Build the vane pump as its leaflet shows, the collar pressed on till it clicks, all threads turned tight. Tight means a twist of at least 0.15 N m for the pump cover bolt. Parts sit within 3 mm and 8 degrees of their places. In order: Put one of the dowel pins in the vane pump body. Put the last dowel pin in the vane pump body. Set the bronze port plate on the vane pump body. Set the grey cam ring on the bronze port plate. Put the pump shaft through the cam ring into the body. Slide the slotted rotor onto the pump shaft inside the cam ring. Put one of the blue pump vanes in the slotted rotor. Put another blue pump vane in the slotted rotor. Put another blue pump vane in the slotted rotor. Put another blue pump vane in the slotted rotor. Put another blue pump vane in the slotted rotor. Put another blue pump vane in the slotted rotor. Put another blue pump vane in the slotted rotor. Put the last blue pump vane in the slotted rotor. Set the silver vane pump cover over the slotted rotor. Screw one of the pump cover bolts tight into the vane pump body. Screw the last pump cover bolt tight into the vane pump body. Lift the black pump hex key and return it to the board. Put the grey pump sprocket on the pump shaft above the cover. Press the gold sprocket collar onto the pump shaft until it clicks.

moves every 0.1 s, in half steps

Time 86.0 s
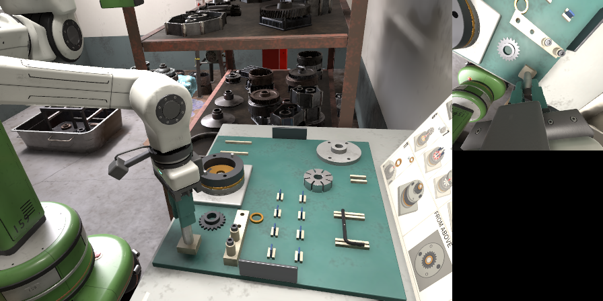C531 R472608367500600500553500415019e393521347

R500494500
R500488500
R500476500
R498464501
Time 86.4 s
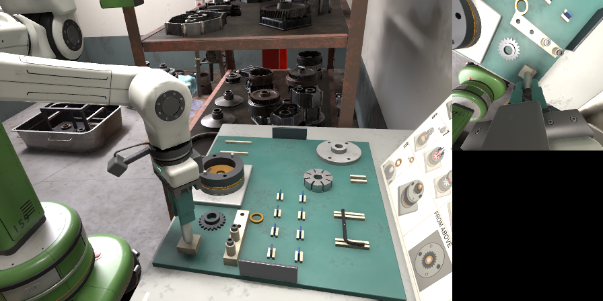C531 R472606367500600500553500415019e393520347

R503454514
R512450537e517462507
R522452565e537464506
R530458593e559470505
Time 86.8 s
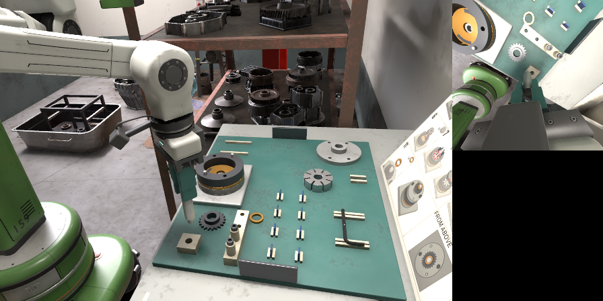C531 R474596374500600500553500415019e396513348

R535466610e575476506
R537470616e589480510
R537474616e592484513
R537480614e598486519
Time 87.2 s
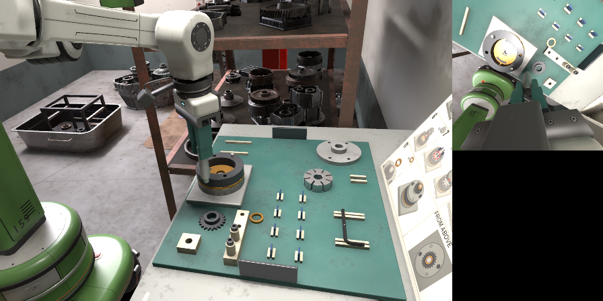C531 R482590398500600500553500415019e414508351

R531494599e592494522
R523512574
R514524545
R506528520
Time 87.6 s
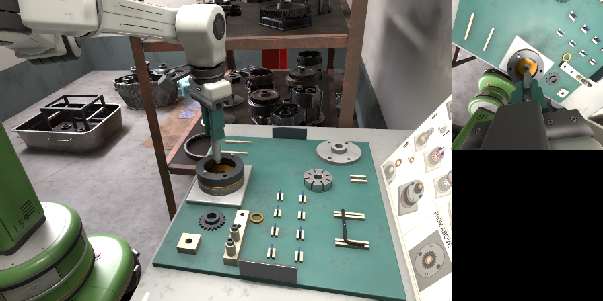C531 R487592414500600500553500415019e430509354

R502524504
R500520500
R500512500
hold
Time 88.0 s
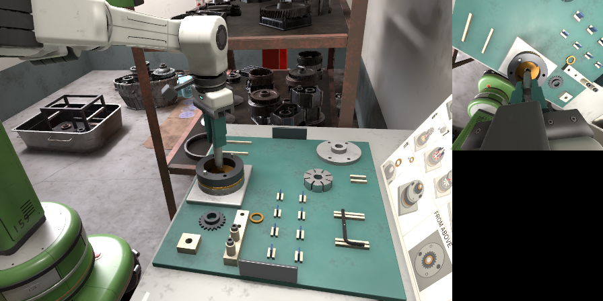C531 R487596415500600500553500415019e431513354

hold
hold
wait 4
R500514500
R502528499498500501500
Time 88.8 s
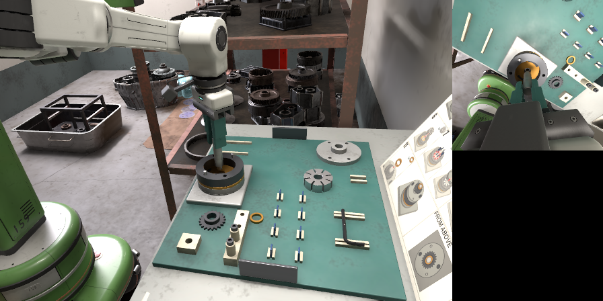C531 R487598415500600500553500415019e432514354

R503526501
R500514500
R498510501
R500512500
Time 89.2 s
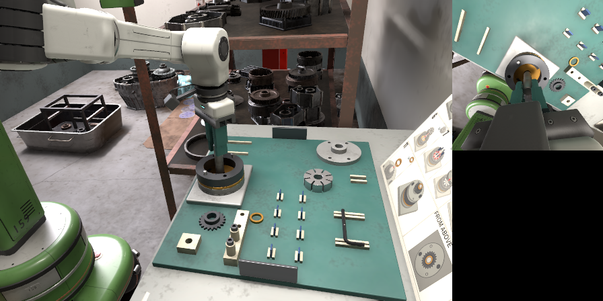C531 R487602415500600499553500415019e433517354

R500512500e505504502
R500510500e503500501
hold
hold
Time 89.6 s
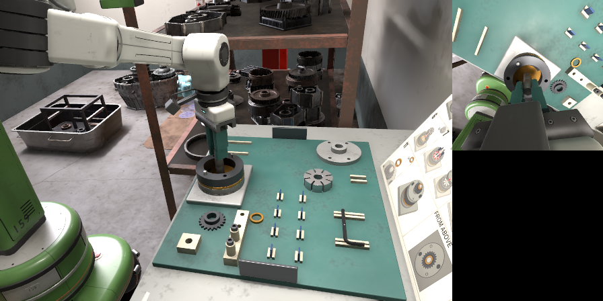C531 R487604415500600499553500415019e434518354

hold
R500500500500500500540
R500500500500500500540
R500500500500500500540
R500500500500500500540
R498500501500500500540
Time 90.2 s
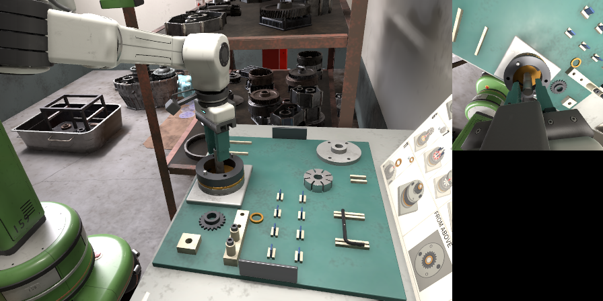C531 R487604415500600499553500415037e434518354

R498500501500500500540
R499500498500500500532
hold
hold
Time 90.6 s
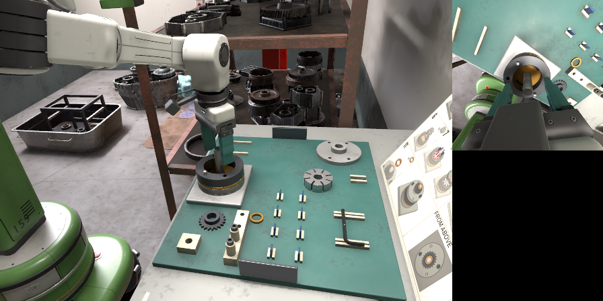C531 R487604415500600499553500415072e434518354

hold
hold
hold
R500492500
R500480500
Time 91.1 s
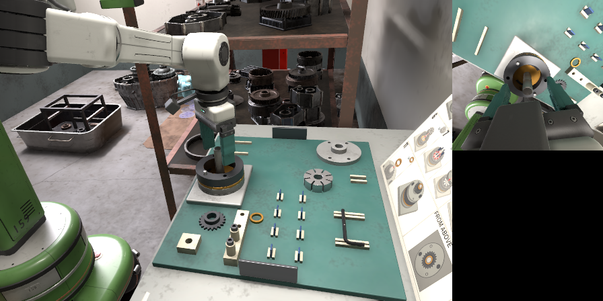C531 R487603415500600499553500415078e434518354

R498464501
R498452501
R515454499500490500500
R544468498500470500500
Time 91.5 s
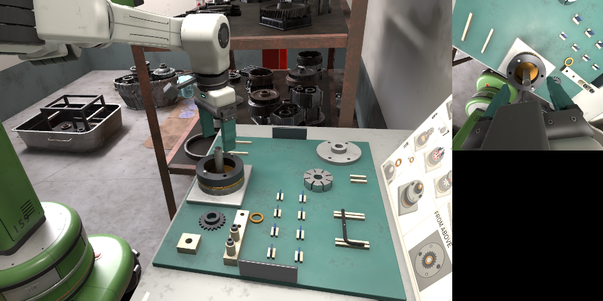C531 R489595415500600499558500418078e432512354

R576492494500454500500e548504518
R599516491500444500500e566524522
R612536489500440500500e574544525
R614546490500440500500e576552530
